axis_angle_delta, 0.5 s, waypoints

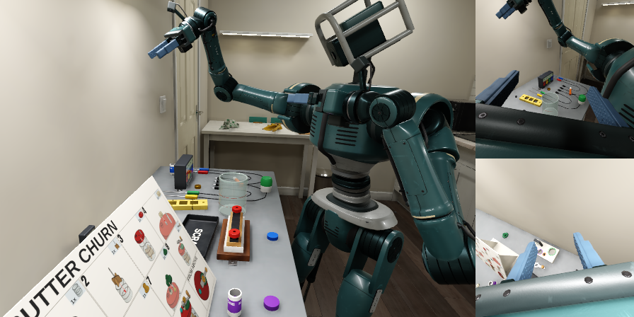R 535 -355 538, 81 7 -58, 8 -100 0, 59. L 285 74 429, 0 -100 -6, -98 1 -21, 110. Base. Camera 811 608 499, -50 -82 -28, -86 51 4

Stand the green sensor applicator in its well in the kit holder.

right position: -0.2 -0.6 -0.1; rotation: 0.95 -0.20 -0.25 0.3
left position: -0.1 -0.5 0.1; rotation: 0.98 -0.16 -0.09 0.3
base: -2.3 -5.8 -10.5
